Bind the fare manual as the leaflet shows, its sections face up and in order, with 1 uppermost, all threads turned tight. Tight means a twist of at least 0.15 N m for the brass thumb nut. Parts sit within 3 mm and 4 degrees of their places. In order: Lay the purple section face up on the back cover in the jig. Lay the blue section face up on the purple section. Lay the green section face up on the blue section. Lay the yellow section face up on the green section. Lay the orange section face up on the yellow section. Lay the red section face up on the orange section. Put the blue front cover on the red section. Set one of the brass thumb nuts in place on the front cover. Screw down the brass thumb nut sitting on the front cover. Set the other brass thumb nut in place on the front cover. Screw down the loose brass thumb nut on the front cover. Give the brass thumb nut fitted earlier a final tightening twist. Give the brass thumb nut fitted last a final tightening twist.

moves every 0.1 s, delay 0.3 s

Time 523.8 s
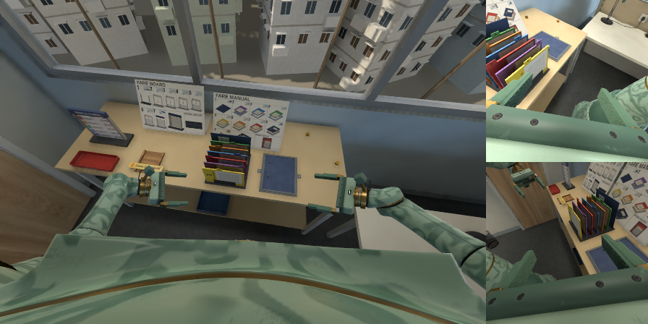C558 R561654312415541533535497594110e617588236 L445667320586548518521499402110e410605248 E503558

hold
B502504503
B507513509
B514524518
B520535526
B523542531
B525546533
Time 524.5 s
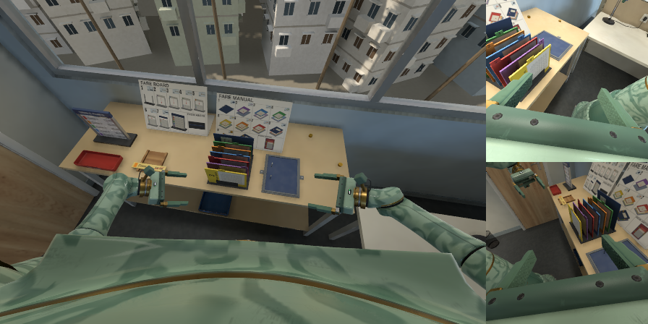C558 R560654312415540534535497594110e615588237 L444667320586548518521500402110e409605249 E503558

B525546533
B523541530
B519533524
L502499499 B513523516
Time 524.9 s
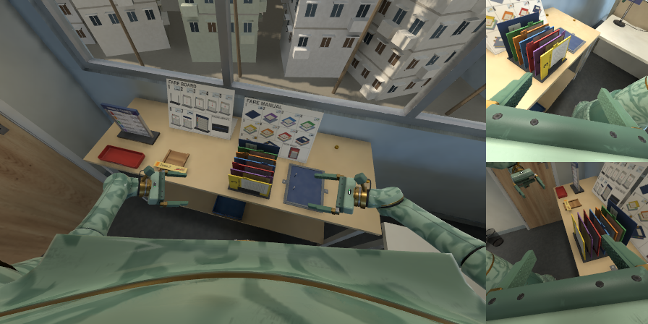C558 R561654312415541533535497594110e620588232 L445667319586548518521499402110e414605247 E503558

B506511508
hold
hold
hold
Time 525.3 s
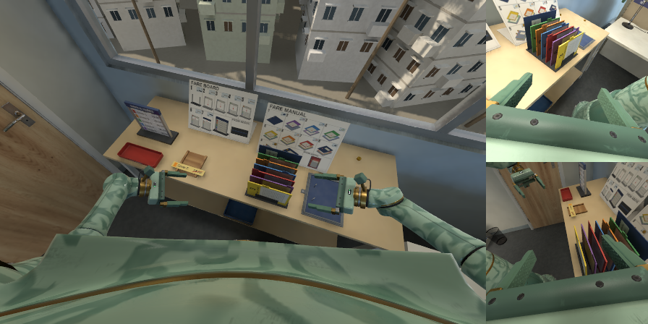C559 R561654311415541533535497594110e619588234 L445668319586548518521499402110e412605247 E503558

hold
hold
hold
hold
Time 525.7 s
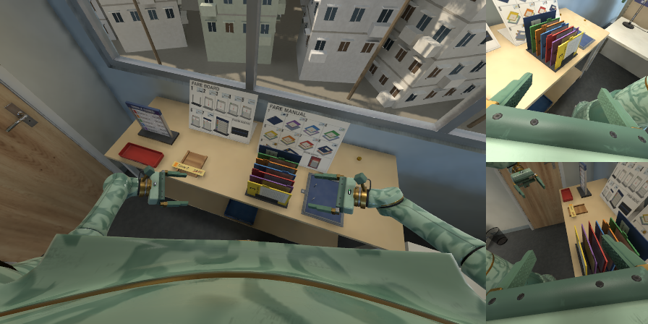C558 R560654312415540533535497594110e616588237 L444667320586548518521499402110e409605249 E503558

hold
hold
hold
L499501500
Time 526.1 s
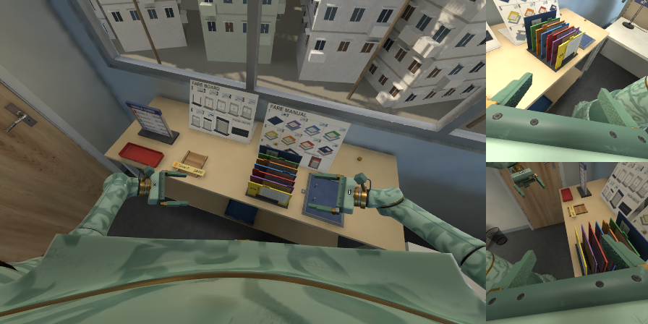C558 R560654312415541533535497594110e616588236 L444667320586548518521499402110e410605248 E503558

L500502500
Re503502499 L501504500e497504500
R500499500e505503498 L501506499e495507499
Re506504497 L499508499e496508499
